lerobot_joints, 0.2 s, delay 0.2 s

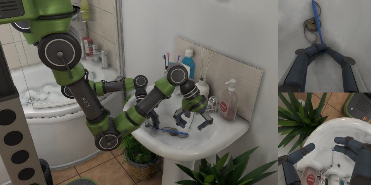R joints 20 11 125 157 100 25, 475 -407 957, 0 -1 -100, -55 83 -1, 45, tips 0 -32 130, 12 30 131, -12 30 131. L joints -27 15 79 49 -94 49, 503 -131 766, 25 -45 -86, -87 -49 0, 1, tips 0 10 145, 12 -4 143, -12 -11 147. Torso joints 583. Camera -104 -941 1582, 46 72 -52, 84 -55 -2
{"right_j1.pos": 19.6, "right_j2.pos": 10.8, "right_j3.pos": 124.7, "right_j4.pos": 156.8, "right_j5.pos": 100.3, "right_j6.pos": 25.3, "right_grip.pos": 35, "right_thumb_x.pos": 0.0, "right_thumb_y.pos": -31.6, "right_thumb_z.pos": 129.7, "right_index_x.pos": 11.5, "right_index_y.pos": 30.2, "right_index_z.pos": 130.7, "right_middle_x.pos": -11.5, "right_middle_y.pos": 30.3, "right_middle_z.pos": 130.8, "left_j1.pos": -27.0, "left_j2.pos": 15.1, "left_j3.pos": 78.9, "left_j4.pos": 48.9, "left_j5.pos": -94.2, "left_j6.pos": 48.6, "left_grip.pos": 1, "left_thumb_x.pos": 0.0, "left_thumb_y.pos": 10.4, "left_thumb_z.pos": 145.3, "left_index_x.pos": 11.5, "left_index_y.pos": -4.3, "left_index_z.pos": 143.1, "left_middle_x.pos": -11.5, "left_middle_y.pos": -11.3, "left_middle_z.pos": 146.9, "t1.pos": 583.0}

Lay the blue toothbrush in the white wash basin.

{"right_j1.pos": 19.5, "right_j2.pos": 10.8, "right_j3.pos": 124.6, "right_j4.pos": 156.8, "right_j5.pos": 100.3, "right_j6.pos": 25.3, "right_grip.pos": 36, "right_thumb_x.pos": 0.0, "right_thumb_y.pos": -31.8, "right_thumb_z.pos": 129.7, "right_index_x.pos": 11.5, "right_index_y.pos": 30.8, "right_index_z.pos": 130.5, "right_middle_x.pos": -11.5, "right_middle_y.pos": 30.9, "right_middle_z.pos": 130.6, "left_j1.pos": -26.9, "left_j2.pos": 15.2, "left_j3.pos": 77.2, "left_j4.pos": 48.7, "left_j5.pos": -93.2, "left_j6.pos": 47.4, "left_grip.pos": 0, "left_thumb_x.pos": 0.0, "left_thumb_y.pos": 6.4, "left_thumb_z.pos": 143.5, "left_index_x.pos": 11.5, "left_index_y.pos": -6.9, "left_index_z.pos": 144.6, "left_middle_x.pos": -11.5, "left_middle_y.pos": -3.5, "left_middle_z.pos": 143.8, "t1.pos": 582.9}
